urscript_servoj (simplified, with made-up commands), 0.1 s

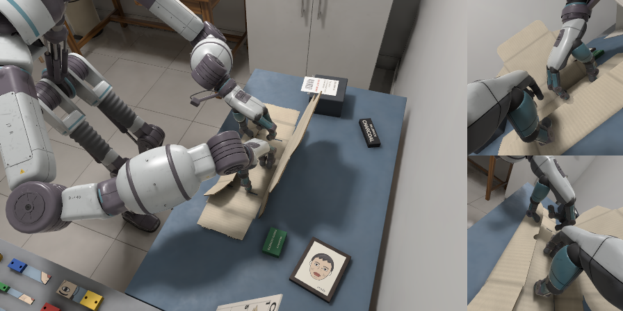R joints 74 44 -52 96 82 -67 -44, 723 -144 23, 9 -1 -100, 17 98 1, 74, tips 21 11 153, 29 106 154, 6 105 154. L joints 57 25 -50 119 -2 -77 49, 691 -26 49, 34 -6 -94, -92 16 -35, 31, tips 23 -23 135, 24 -95 140, 9 -54 93. Torso joints 433. Base. Camera 973 -712 881, -31 55 -78, 91 40 -8
right: servoj([1.2977, 0.7623, -0.9036, 1.6831, 1.4364, -1.1618, -0.7722])
right: rq_move(95)
right: set_thumb([0.021, 0.011, 0.153])
right: set_index([0.029, 0.106, 0.154])
right: set_middle([0.006, 0.105, 0.154])
left: servoj([0.9921, 0.4290, -0.8790, 2.0782, -0.0346, -1.3396, 0.8582])
left: rq_move(188)
left: set_thumb([0.023, -0.023, 0.135])
left: set_index([0.024, -0.095, 0.140])
left: set_middle([0.009, -0.054, 0.093])
set_torso([0.433])
set_base([0.000, 0.000, 0.0000])

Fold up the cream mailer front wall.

right: servoj([1.2760, 0.7536, -0.9085, 1.6520, 1.4479, -1.1442, -0.8209])
right: rq_move(101)
right: set_thumb([0.022, 0.012, 0.154])
right: set_index([0.032, 0.105, 0.155])
left: servoj([0.9876, 0.4356, -0.8827, 2.0546, -0.0433, -1.3046, 0.8607])
left: rq_move(178)
left: set_thumb([0.019, -0.019, 0.138])
left: set_middle([0.009, -0.054, 0.092])
set_torso([0.431])
set_base([0.000, 0.000, 0.0001])
